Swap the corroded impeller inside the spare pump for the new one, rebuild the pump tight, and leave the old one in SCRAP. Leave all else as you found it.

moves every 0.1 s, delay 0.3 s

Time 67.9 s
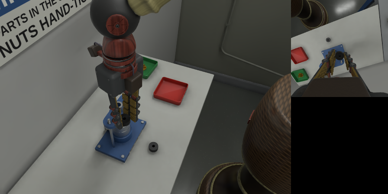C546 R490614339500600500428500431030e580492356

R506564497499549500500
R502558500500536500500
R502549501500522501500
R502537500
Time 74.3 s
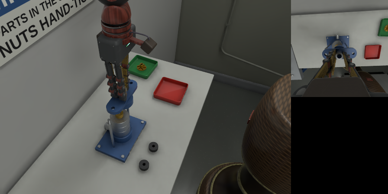C546 R486609364500600500541500591026e580491365

R550517525
R537533519
R524547512
R512557506
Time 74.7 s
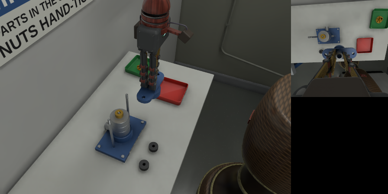C546 R505609373499600499541501591026e596484369

R505559502
R502553500
R502545500
R502533500
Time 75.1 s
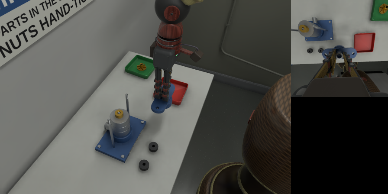C546 R516631379500600500541500591026e594487371

R502525500
R500514500
R501509500500500500515
R501503500
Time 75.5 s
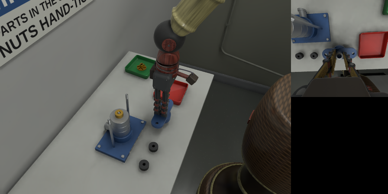C546 R516649379500600500541500591026e582496372

hold
hold
hold
hold
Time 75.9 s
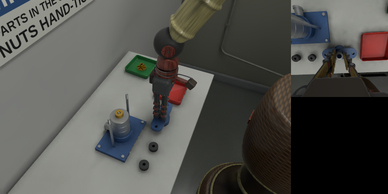C546 R516653379500600500541500591026e579499372

hold
hold
hold
hold
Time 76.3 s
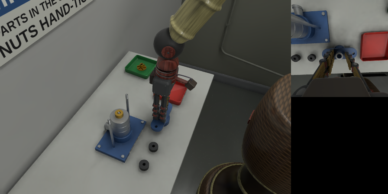C546 R516653379500600500541500591041e579499372

R501493500
R501486500500501500496
R501474500500503500500
R502465500500507500500
R501457500500519500500
R501456500500533500500
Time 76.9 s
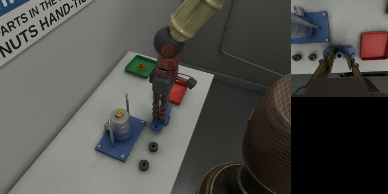C546 R516651379500600500542500591041e580498372

R498456499499545500500
R494458497499550500500
R485462493499552499500
R478468489499553499500
